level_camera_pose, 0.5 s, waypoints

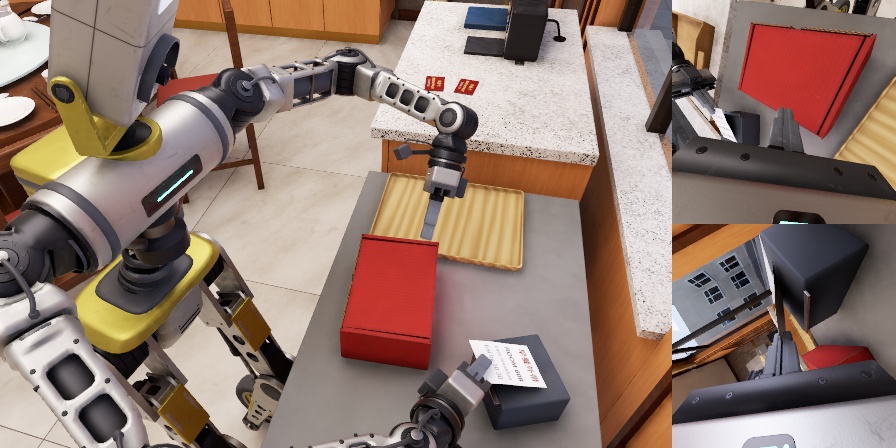R 195 683 403, 62 26 74, -34 94 -5, 0. L 144 649 658, -26 78 -57, 6 61 79, 0. Base. Camera 1600, -3 69 73, 100 4 0
R549671351562526574466594495000 L536662415474578443506561579000 B500500500

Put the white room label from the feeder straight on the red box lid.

R538659367569526567466594499000 L536662415473578443507561579000
